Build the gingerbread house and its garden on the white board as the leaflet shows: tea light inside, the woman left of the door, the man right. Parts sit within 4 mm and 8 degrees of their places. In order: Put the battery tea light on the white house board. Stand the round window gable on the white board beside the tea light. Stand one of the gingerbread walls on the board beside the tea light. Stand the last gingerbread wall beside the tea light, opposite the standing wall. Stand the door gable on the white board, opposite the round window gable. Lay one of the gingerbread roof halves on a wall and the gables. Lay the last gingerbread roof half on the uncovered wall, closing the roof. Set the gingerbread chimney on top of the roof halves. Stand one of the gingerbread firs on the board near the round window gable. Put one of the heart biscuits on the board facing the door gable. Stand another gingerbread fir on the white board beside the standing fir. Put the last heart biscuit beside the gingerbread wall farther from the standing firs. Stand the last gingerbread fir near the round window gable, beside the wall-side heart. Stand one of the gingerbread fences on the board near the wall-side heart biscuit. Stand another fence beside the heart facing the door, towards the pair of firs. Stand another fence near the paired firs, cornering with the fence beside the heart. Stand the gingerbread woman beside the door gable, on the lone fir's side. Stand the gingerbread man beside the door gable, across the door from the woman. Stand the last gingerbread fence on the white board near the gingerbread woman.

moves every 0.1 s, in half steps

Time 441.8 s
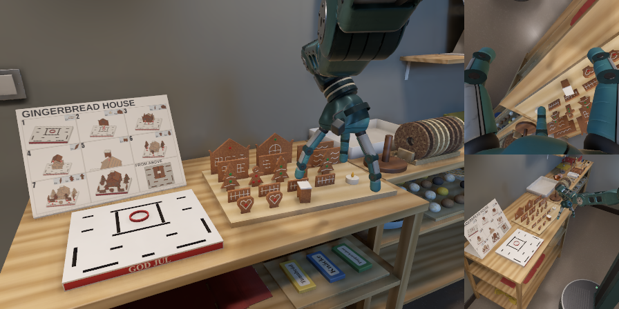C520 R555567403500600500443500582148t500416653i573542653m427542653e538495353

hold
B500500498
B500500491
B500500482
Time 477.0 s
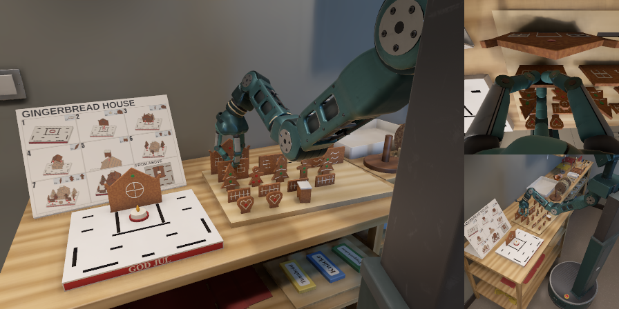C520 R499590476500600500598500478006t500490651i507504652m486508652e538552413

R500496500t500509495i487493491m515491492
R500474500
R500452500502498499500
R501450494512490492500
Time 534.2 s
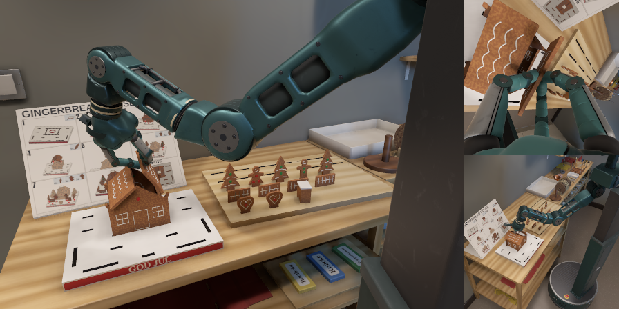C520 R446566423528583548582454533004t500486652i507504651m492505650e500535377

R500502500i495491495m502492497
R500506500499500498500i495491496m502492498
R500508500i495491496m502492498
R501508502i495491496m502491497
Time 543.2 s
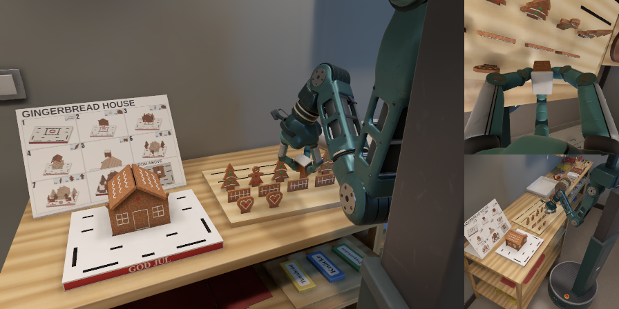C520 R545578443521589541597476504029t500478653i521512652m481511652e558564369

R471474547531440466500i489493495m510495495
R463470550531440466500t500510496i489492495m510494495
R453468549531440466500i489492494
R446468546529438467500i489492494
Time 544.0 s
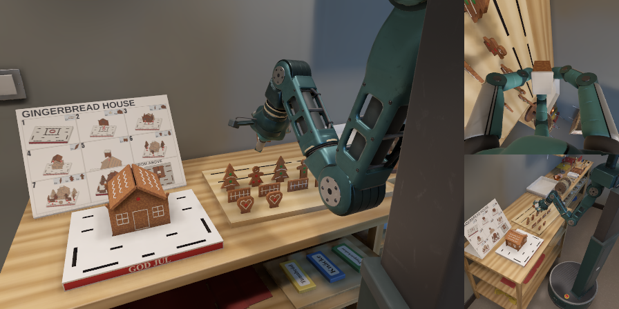C520 R520564461496554584540424550028t500478652i521512652m481511652e551562375

R415472516525436465500i489492495
R412472511524436463500i489492495
R411476502522436464500i489492495
R410480496521436463500i489492495
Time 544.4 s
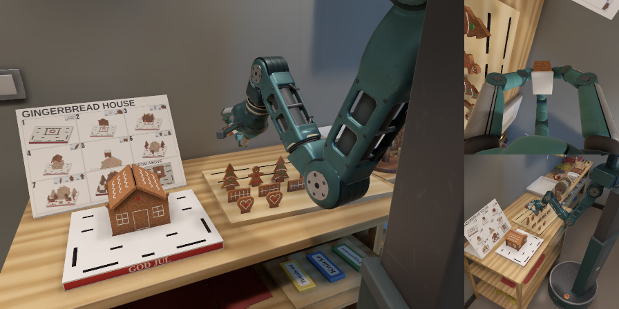C520 R501558463468543584495410544028t500478652i521512652m481511652e545560378

R410484486521436463500i489491495
R412488480519436462500i489491495
R415492474518436460500i489491495
R416496468518436460500i489491495
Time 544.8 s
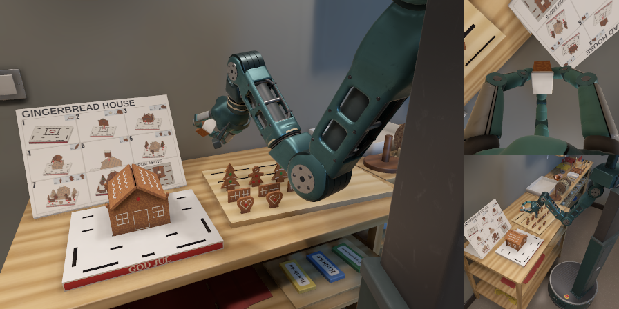C520 R481556457443545569453413518028t500478652i521512652m481511652e538557381

R420500463518436460500i489491495
R425502460516436459500i489491495
R431504454514438458500i489491495
R437506453514438458500i489491495
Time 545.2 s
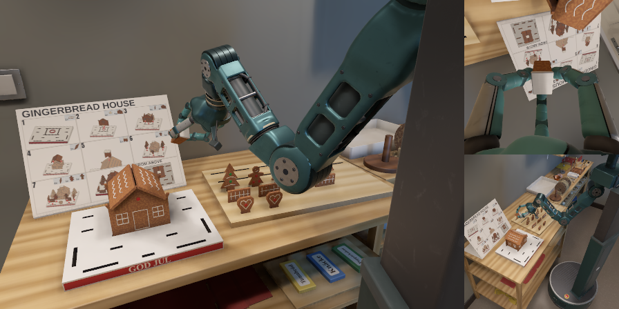C520 R465557447432558545430432480028t500478652i521512652m481511652e530554382

R443510451513438456500t500508497i490492496m508496497
R447510451512440455500t500507497i492493496m506497497
R453508452512440455500t500508497i491492495m507496497
R457508451510440453500i490492495m508496497
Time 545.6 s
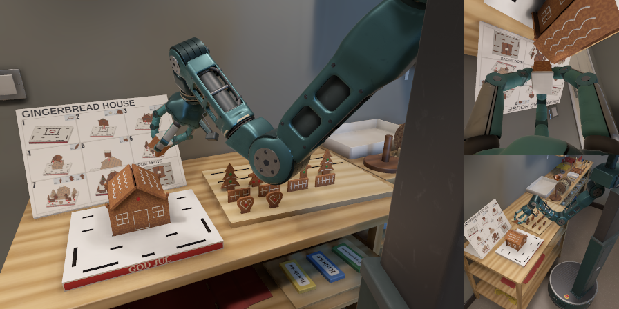C520 R454560436439577521429460442029t500478653i521512652m481511652e520549382

R463508453509442454500t500509496i490491495m509495496
R465504456508442452500t500510496i489491495m510495496
R465500463507444451500i489491495
R464498469505446452500i489491494
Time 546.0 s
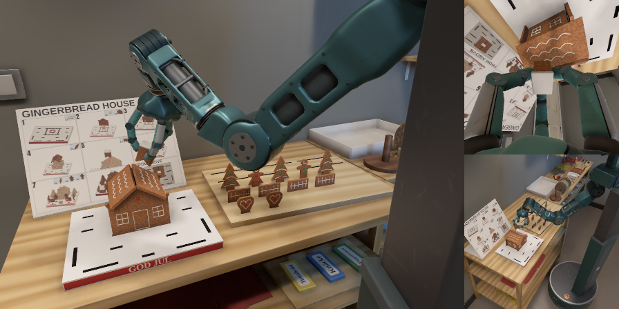C520 R447561427465594505451486414028t500478652i521512652m481511652e509542381

R459496476503450453500i489491494
R457494480502454454500i489490494
R463494483500460460500i489491495
R474500486498468468500i489491495
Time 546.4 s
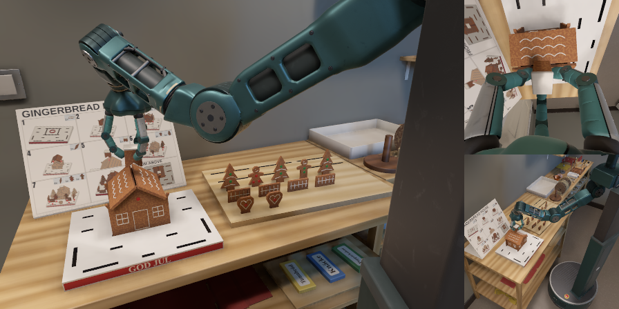C520 R440561422496600500479499402028t500478652i521512652m481511652e496528380

R487508491500482481500i489491495
R495512496i489490494
R500512500500498500500i489490494
R501510502i489490494m509495496
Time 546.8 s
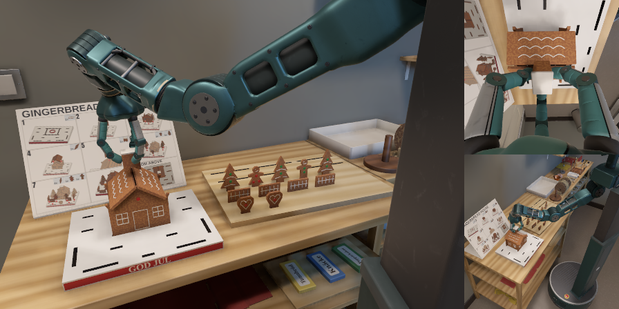C520 R439563421502600499485500401028t500478652i521512652m481511652e493525380

Ri489490494
R500502500i489490494
Ri489490494
Ri489491495
R502500499i490491495
R502504499i489490494
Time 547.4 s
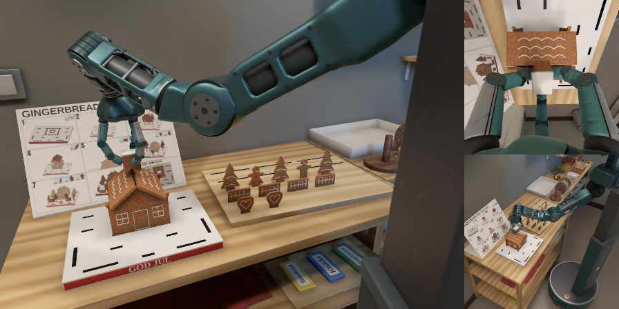C520 R439564421502600499485500401028t500478652i521512652m481511652e493526380

R500508500501500502500i489490494
R499508498i489490494
R499508498501502502500i489490494
R500508500i489490494
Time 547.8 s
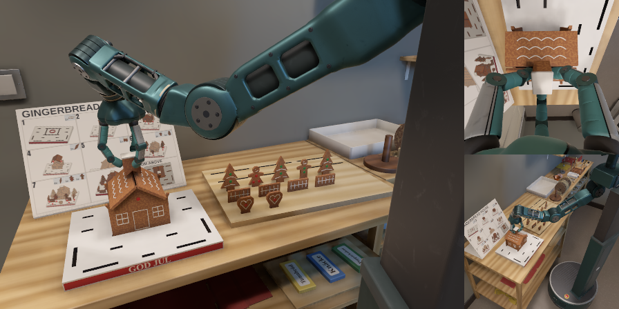C520 R439565421501600500484500401028t500478652i521512652m481511652e494527379

R502510499i490490494
R502510499i490490494
R500508500i490490494
R500506500i490490495
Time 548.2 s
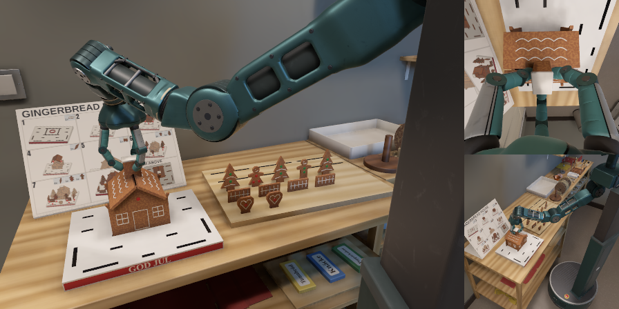C520 R439567421501600500484500401028t500478652i521512652m481511652e494527379

Ri490490495
Ri490490495
Ri489490494
Rt500508497i492492496m506497497
Rt500503499i497497499m502499499
Rt500499500i501500500m499500500
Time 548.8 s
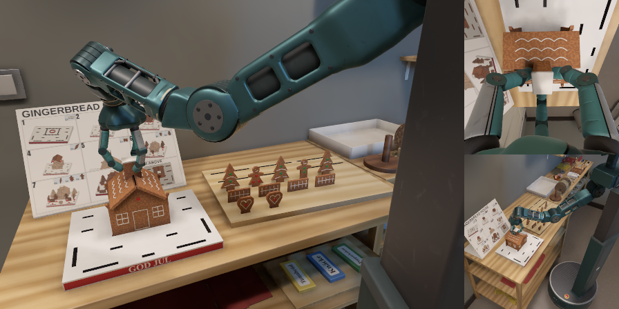C520 R439568421501600500484500401030t500477653i522512653m480511652e495528379

Rt500499500i501501500
Rt500498500i501501500m498501500
Rt500498500i502501500m498501500
Rt500494500i505503500m495503500
Rt500492500i506504500m493504500
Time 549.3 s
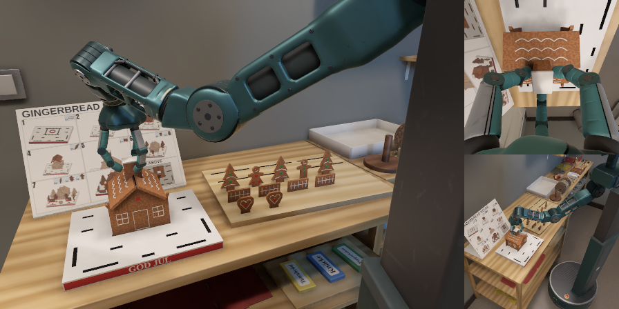C520 R439568421501600500484500401037t500474653i524514653m478513652e495528379

Ri504502500
hold
hold
hold
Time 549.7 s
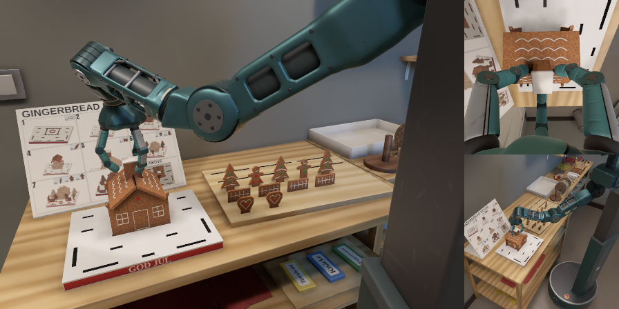C520 R439568421501600500484500401048t500467653i528516653m472516652e495528379

R500474500
R505448504
R520438520498502501500
R543446541496506500500
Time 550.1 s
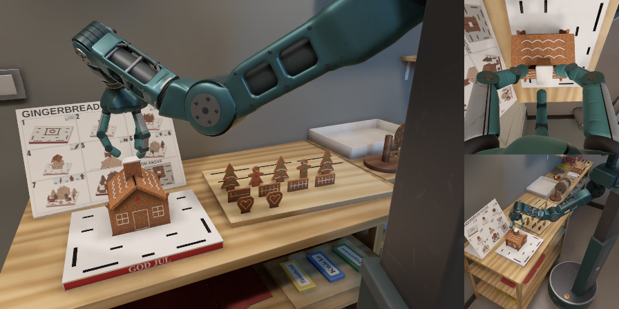C520 R442558424500600499483499402048t500467653i528516653m472516652e494526381

R570472565496510500500
R593500579496512500500
R604520578496512500500
R608526573496512500500
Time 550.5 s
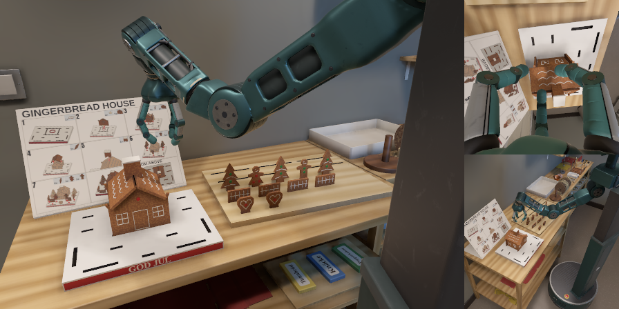C520 R461558440499600496474496403048t500467653i528516653m472516652e503530390

R610528565496512500500
R612528561496514500500
R615528557497514502500
R615528555497514502500
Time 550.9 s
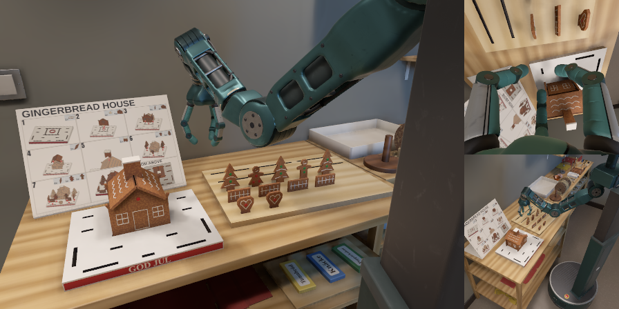C520 R485564453497600493465492407048t500467653i528516653m472516652e517537398

R619530553497514502500
R619530550498514501500
R618530548498514501500
R618528548499514503500
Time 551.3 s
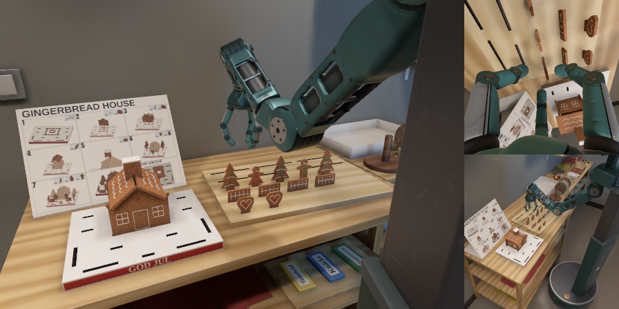C520 R511571465495599491456490411048t500467653i528516653m472516652e531542402

R619528545498514504500
R619528545499516506500
R622528543500516504500
R623528538502516503500
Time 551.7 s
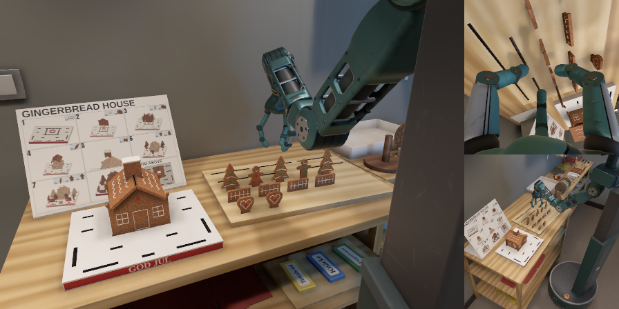C520 R536577475490599491446487417048t500467653i528516653m472516652e545544406

R623526533502516503500
R624528530500516504500
R625530525502516503500
R618532518503516505500
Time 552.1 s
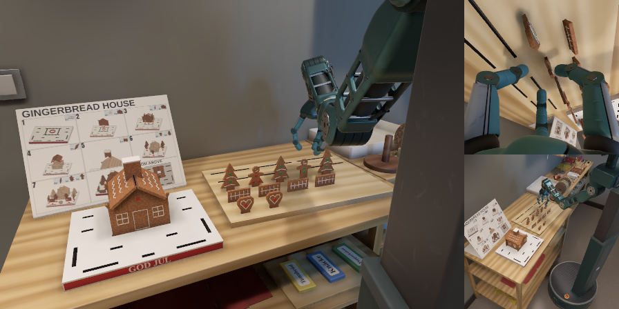C520 R563583481485599493437485424048t500467653i528516653m472516652e559543409

R588530508502512503500
R556526502503508501500
R526516500
hold
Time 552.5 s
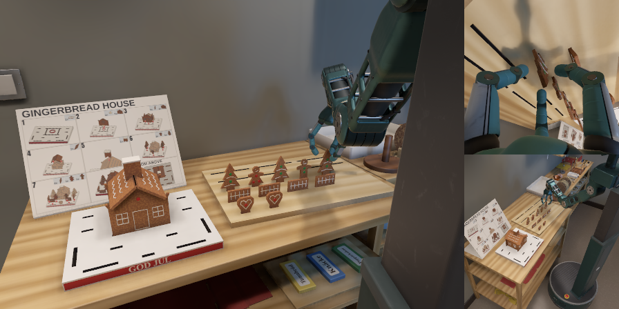C520 R574588482483598495434485427048t500467653i528516653m472516652e565544409

hold
hold
hold
R500510500t500506500i495497500m504498500
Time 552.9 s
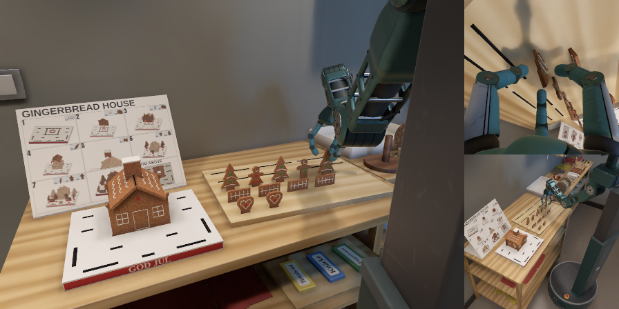C520 R573588482484599495433485427048t500467653i528516653m472516652e565544408

R498522501
R498528501500502500500t500506500i495497500m504498500
R500526500t500506500i495497500m504498500
R500516500t500506500i495497500m504498500
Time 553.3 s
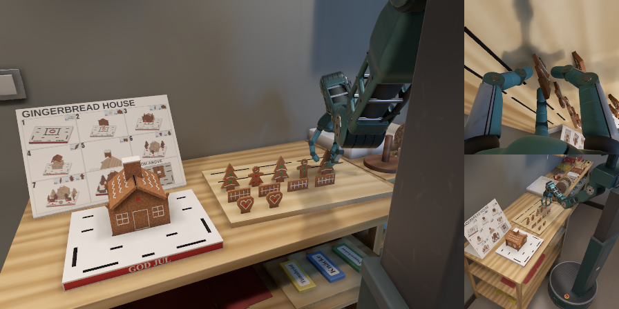C520 R573593482484599495433485427034t500476653i522513653m477513652e565544408

Rt500506500i495497500m504498500
R500500500t500506500i495497500m504498500
Rt500506500i495497500m504498500
Rt500506500i495497500m504498500
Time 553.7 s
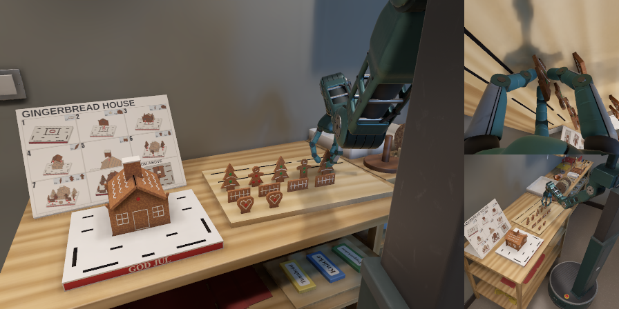C520 R573594482484599495433485427021t500484653i516509653m481511652e565545407

Rt500506500i495497500m504498500
Rt500506500i495497500m504498500
Rt500506499i495497499m504498500
Rt500501499i499499499m504497500
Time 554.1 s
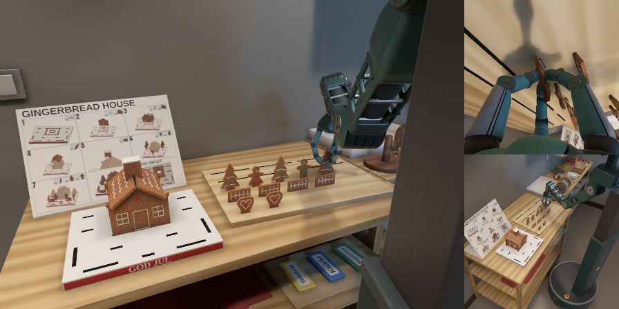C520 R573593482484599495433485427011t500489653i513507654m486508653e565545407

Rm504497500
Rm505497500
Rm505497500
Rm505497500
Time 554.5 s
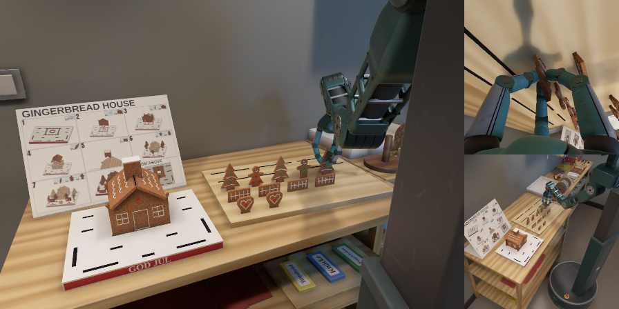C520 R573594482484599495433485427010t500488653i514508653m490506653e565545407

Rm506497499
Rt500503498i495497497m504497497
Rt500507497i490494495m509495494
Rt500510495i485491492m513493491
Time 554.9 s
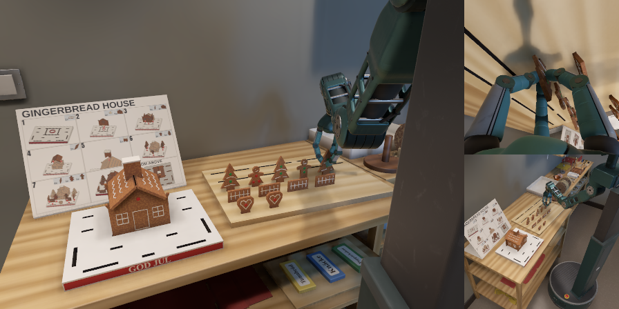C520 R573594482484599495433485427005t500491651i513508653m493504652e565545407

Rt500509495i485491491
R500496500m512493492
R500476500
R498452501
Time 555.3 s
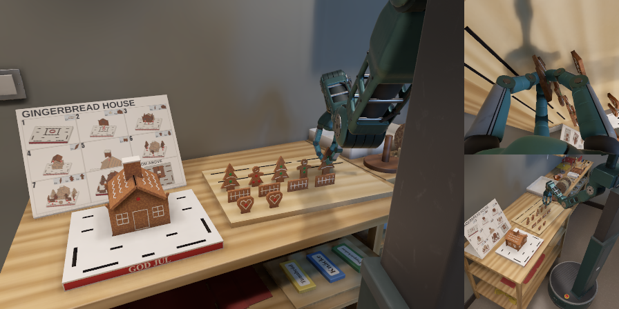C520 R573590482484599495433485427004t500492650i513507652m494504652e565544408

R486428504
R467418504498498501500
R432432508495498503500
R398458508493498504500
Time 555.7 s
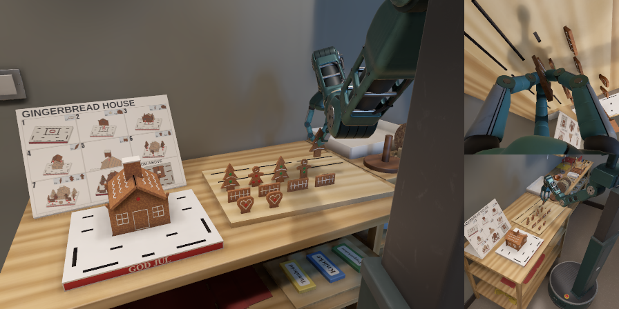C520 R563575483482598493434483427004t500492650i513507652m494504651e562540412

R381482502495498503500
R377500497495498503500
R377508493495498503500
R378510487495498503500
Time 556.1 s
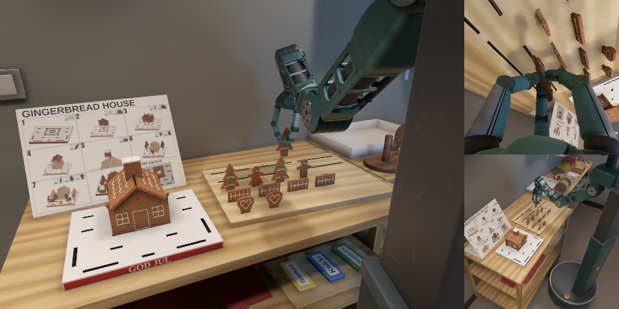C520 R536575482481598490435479427004t500492650i513507652m494504651e550537414

R378510480497498502500
R381510476496498500500
R381510469
R382510464497498499500
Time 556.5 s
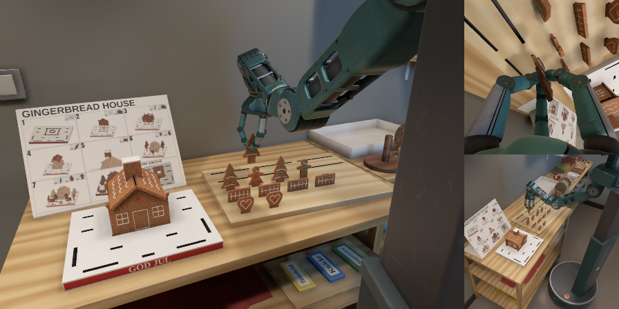C520 R511578476481597487436477427004t500492650i513507652m494504651e537535412

R383508458499496498500
R385508453499496498500
R390510447499498498500
R393510440499498498500
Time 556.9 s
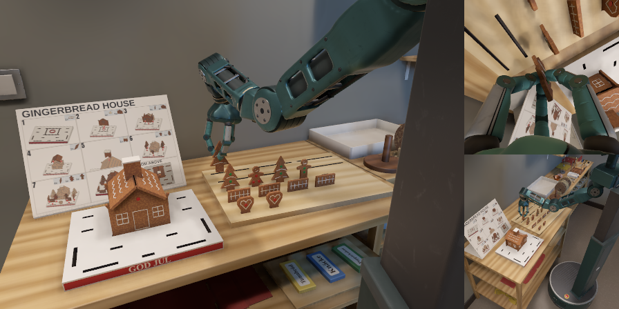C520 R487580464483597486437478425004t500492650i513507652m494504651e524533407

R395510436501498497500
R400510433502498496500
R410516434
R426520440501498497500
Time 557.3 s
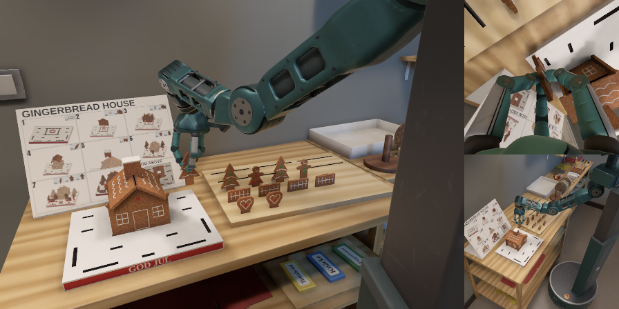C520 R466583450486598487438481424004t500492650i513507652m494504651e512532400

R458520463
R484518486
R499514498
R501510502
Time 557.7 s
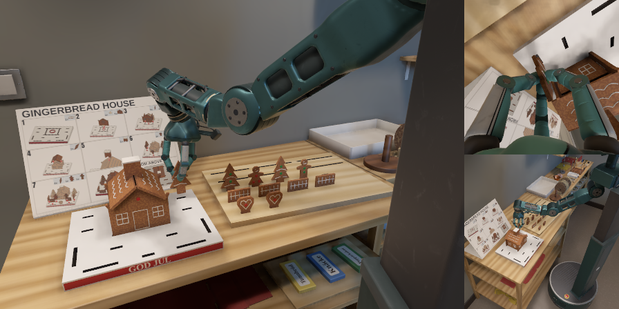C520 R463586447487598487438481424004t500492650i513507652m494504651e509531397

hold
hold
R500500500
hold
hold
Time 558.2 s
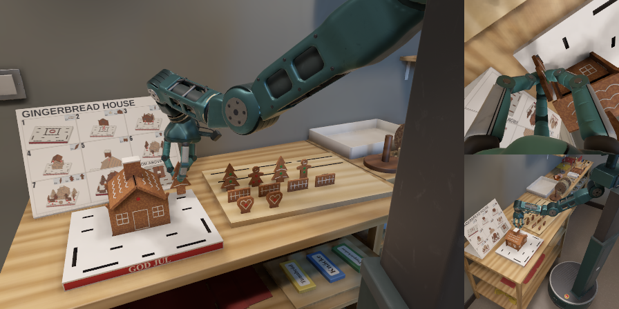C520 R463587447486598486438481424004t500492650i513507652m494504651e509531397

R500502500501498502500
R500506500
R500508500
R500508500499500503500
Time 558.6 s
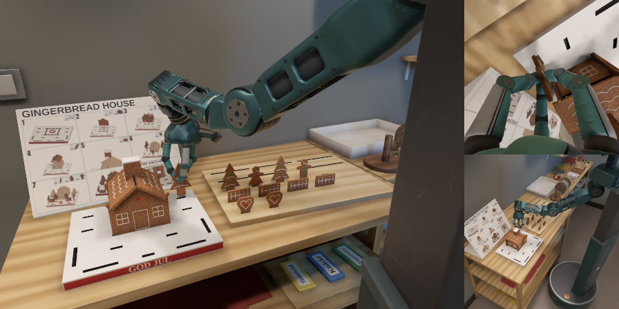C520 R463588447486598487439481423004t500492650i513507652m494504651e509532397

R502508499
R502510499
R500510500
R500510500
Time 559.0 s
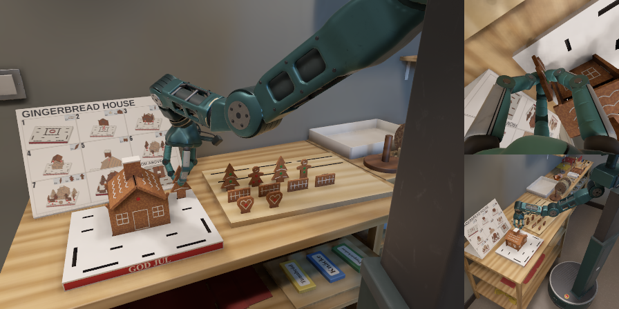C520 R463590447485598486439480423004t500492650i513507652m494504651e510532397

R500510500
R500512500
R500512500
R500510500
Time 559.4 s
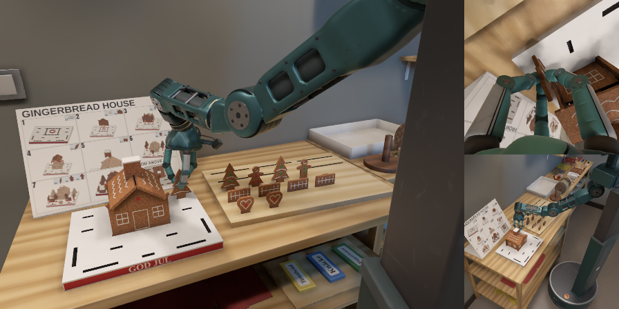C520 R463592447485598486439480423004t500492650i513507652m494504651e510532397

hold
hold
hold
Rt500506497i487492493m510494493
R500498500t500499499i493496496m502499497
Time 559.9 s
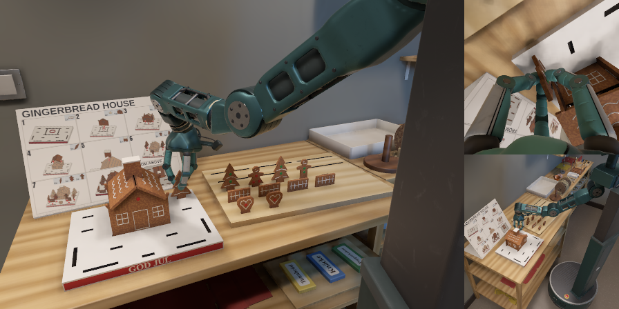C520 R463593447485598487439480423004t500492650i513507652m493504651e510532397

Rt500492501i500500499m494504500
Rt500490502i503502500m491505501
Rt500491503i503502500m491505502
Rm493504501
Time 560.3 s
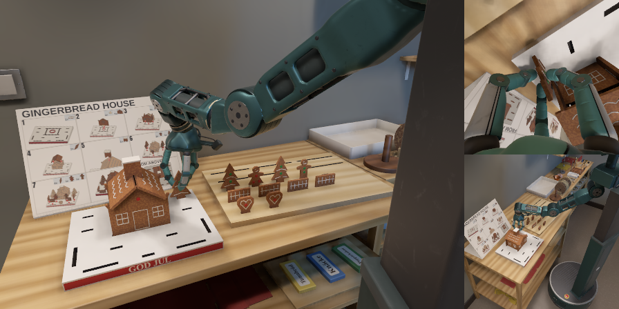C520 R463593447485598487439480423019t500482653i515509652m485509652e510532397

Rt500499500m498501500
hold
R500490500t500496499i504502500m497502500
R502466499t500493500i506503500m495503500
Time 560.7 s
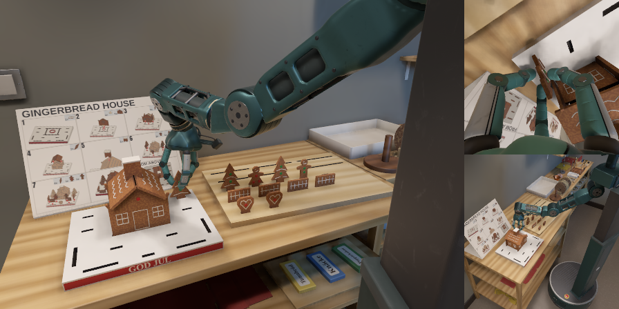C520 R463591447485598486439480423025t500479652i518510652m482510652e510532397

R500446500
R500438500
R507442496500494500500
R521456489498482501500
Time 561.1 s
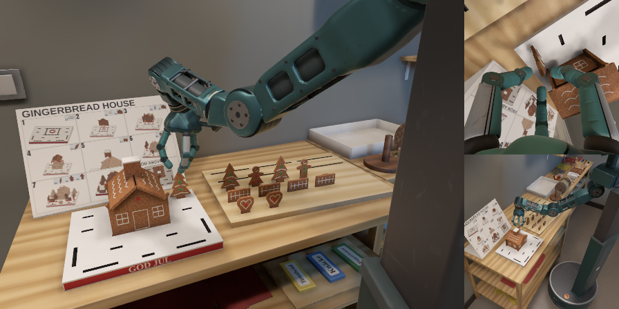C520 R464579446485598486442480421034t500475652i522513652m479512652e510532397

R541474479498466501500
R564486466499450503500
R580498458504442502500
R588508456507442500500
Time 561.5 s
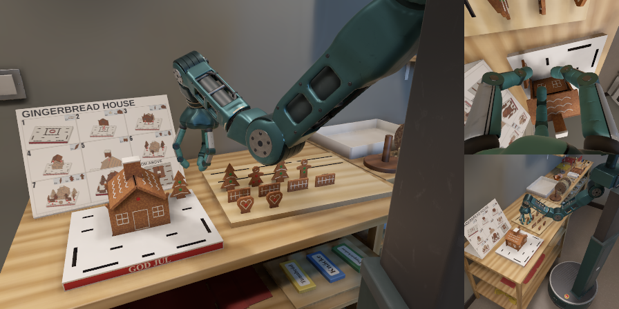C520 R478576439489598483474481405034t500474652i522513652m479512652e520544391

R593520455511444498500
R594534454514442496500
R595544452517444494500
R590544452520450494500
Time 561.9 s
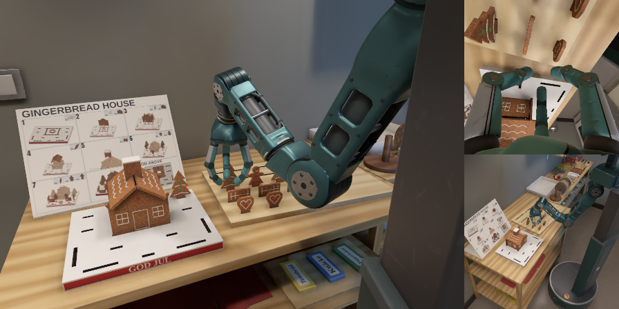C520 R498584430497600492514493401034t500474652i522513652m479512652e537559377

R575538462518460495500
R544530477511476495500
R518522491505490497500
hold
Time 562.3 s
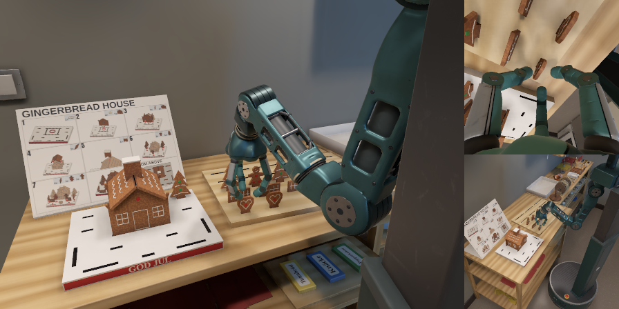C520 R507590425500600500530500405034t500474652i522513652m479512652e549564365

hold
R500500500
hold
hold
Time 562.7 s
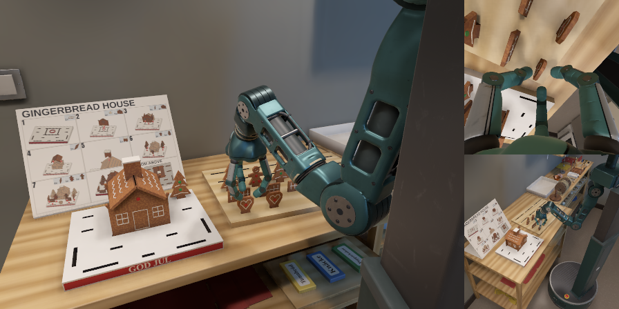C520 R507590425500600500530500404034t500474652i522513652m479512652e549564364

R500512500t500502500i498499500m501499500
R500524500502498499500t500505500i496498500m504498500
R502528499t500505500i496498500
R502526499t500505500i496498500m504498500
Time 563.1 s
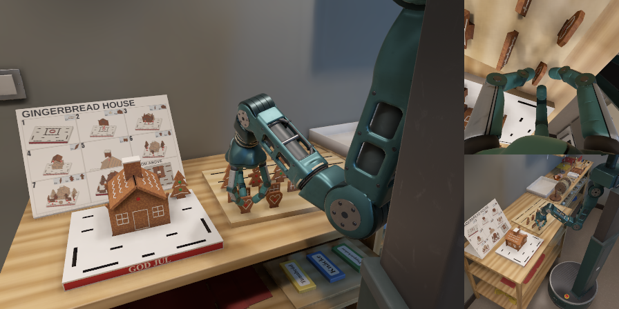C520 R507594425501600501531500405026t500479652i519511652m482511652e551564363

R500516500t500505500i496498500m504498500
R500506500t500505500i496498500m504498500
Rt500505500i496497500m504498500
Rt500505500i496497500m504498500
